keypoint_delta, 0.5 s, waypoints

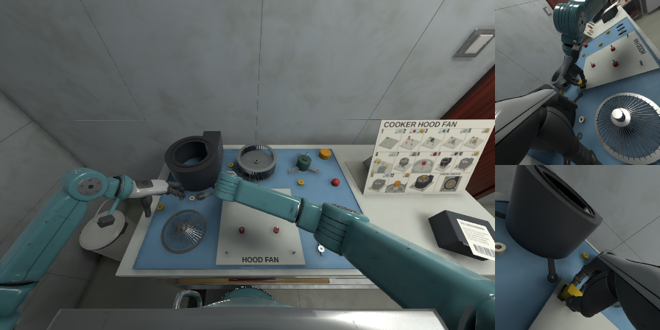R -70 566 358, -1 100 1, -1 -1 100, 13, tips 14 33 124, 23 62 125, -1 60 124. L -274 501 267, 0 100 0, -78 0 -62, 96, tips 15 12 123, 21 -106 124, 4 -106 125. Base. Head 0 49. Camera 1405, 0 75 66, 100 0 0

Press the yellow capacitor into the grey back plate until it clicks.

R501504500502499512503500486t507540479i498481492m505483491 L500500501 B500500500 E499501
